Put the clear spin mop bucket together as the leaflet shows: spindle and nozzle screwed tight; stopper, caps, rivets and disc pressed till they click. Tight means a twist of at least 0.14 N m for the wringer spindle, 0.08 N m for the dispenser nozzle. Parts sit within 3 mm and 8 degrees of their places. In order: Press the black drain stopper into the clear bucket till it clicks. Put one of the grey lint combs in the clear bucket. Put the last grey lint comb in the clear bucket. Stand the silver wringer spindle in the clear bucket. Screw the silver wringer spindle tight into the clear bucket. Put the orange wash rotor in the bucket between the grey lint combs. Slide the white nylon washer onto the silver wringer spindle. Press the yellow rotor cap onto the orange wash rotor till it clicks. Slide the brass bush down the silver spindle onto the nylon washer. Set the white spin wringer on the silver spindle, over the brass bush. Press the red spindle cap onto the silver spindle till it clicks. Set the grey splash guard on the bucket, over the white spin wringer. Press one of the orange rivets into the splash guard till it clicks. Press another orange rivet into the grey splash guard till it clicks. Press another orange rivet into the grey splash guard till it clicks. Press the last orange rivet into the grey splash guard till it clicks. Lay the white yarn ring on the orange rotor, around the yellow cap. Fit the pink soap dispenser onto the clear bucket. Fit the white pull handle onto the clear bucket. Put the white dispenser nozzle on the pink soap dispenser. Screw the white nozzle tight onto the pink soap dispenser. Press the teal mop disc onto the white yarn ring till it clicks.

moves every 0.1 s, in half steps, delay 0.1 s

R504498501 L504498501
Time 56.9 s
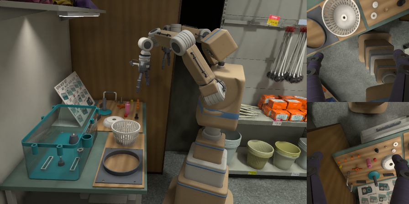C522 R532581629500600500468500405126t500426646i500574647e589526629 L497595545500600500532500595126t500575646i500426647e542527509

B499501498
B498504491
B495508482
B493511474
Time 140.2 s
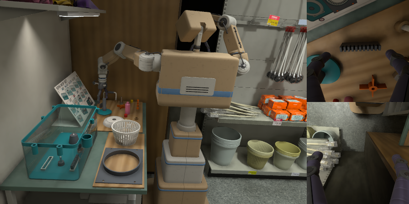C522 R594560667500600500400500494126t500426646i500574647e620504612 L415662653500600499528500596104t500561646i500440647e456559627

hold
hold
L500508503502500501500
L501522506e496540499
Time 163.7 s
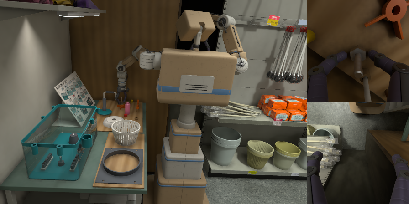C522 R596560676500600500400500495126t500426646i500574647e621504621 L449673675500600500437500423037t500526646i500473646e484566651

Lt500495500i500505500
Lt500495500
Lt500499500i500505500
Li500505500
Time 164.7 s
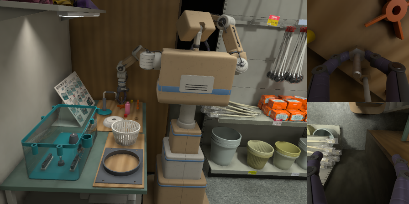C522 R596560676500600500400500495126t500426646i500574647e620504621 L449673675500600500437500423022t500518645i500479646e484566651

L503492497
L502466491500492500500
L501438480500484500500
L501430454500474500500
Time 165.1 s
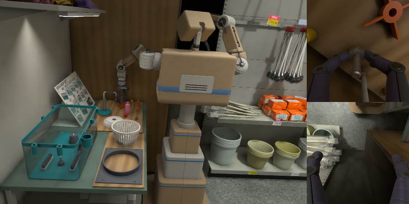C522 R596560676500600500400500495126t500426646i500574647e621504621 L449669674500600500440500420022t500518645i500480646e485564651

L499440429500466500500
L496454411500460500500
L496470404498460499500
L496480398498460499500
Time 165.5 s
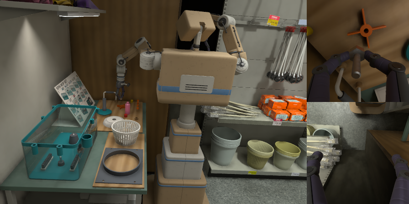C522 R596560676500600500400500495126t500426646i500574647e621503621 L448659662499600501458500409022t500518645i500480646e489551650

L496486398497462500500
L496490401497462500500
L496492398500462500500
L496496398500462500500
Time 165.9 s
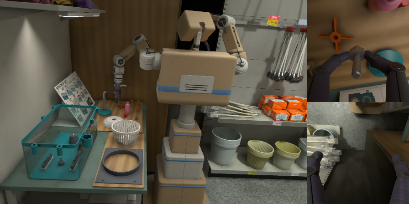C522 R596560676500600500400500495126t500426646i500574647e620504621 L447656638500600500489500401021t500518645i500480646e485547649

L496498401498462499500
L497496412498466499500
L497496428497472500500
L500496456499484502500
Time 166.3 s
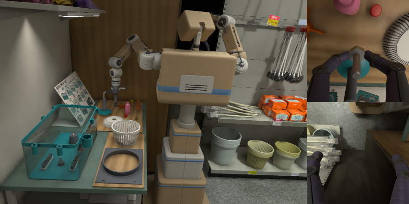C522 R596560676500600500400500495126t500426646i500574647e621504621 L446656618500600500515500401021t500518645i500480646e475547645

hold
hold
hold
hold
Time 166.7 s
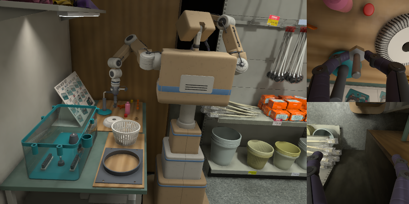C522 R596560676500600500400500495126t500426646i500574647e621504621 L446656615499600500520500402021t500518645i500480646e472548644

B491500500
B476501500
B461501500
B451501500
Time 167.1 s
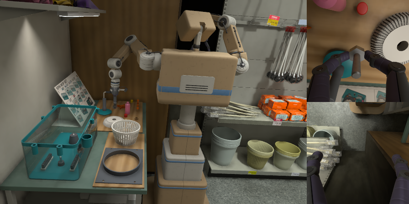C522 R596561673500600499400500495126t500426646i500574647e621503616 L446657612499600499520499402021t500518645i500480646e471548640

B446502500
B450502500
B460501500
B473501500
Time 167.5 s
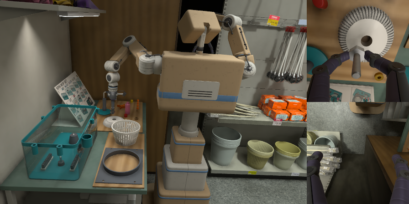C522 R597560647500600500400500495126t500426646i500574647e621503596 L447656587500600500520500402021t500518645i500480646e472548619

hold
hold
hold
hold
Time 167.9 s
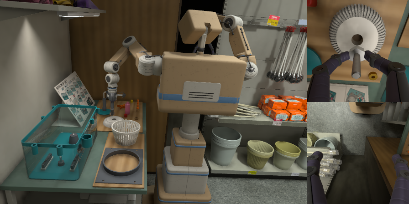C522 R597561645500600500400500495126t500426646i500574647e621504590 L447656583500600499520499402021t500518645i500480646e473548613

hold
hold
hold
hold
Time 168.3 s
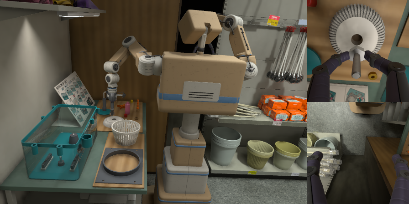C522 R597560644500600500400500495126t500426646i500574647e621504589 L447656583499600500520500402021t500518645i500480646e472548612

hold
hold
L499466494500494500500
L495436491500488500500
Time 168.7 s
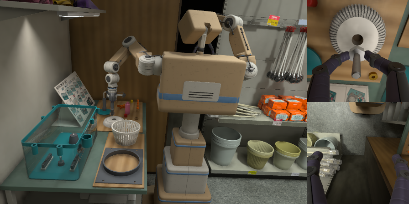C522 R597560644500600500400500495126t500426646i500574647e621504589 L447656583500600499520499402021t500518645i500480646e472548612

L483418483500484500500
L467414471500480500500
L453420459500478500500
L440430450500478500500
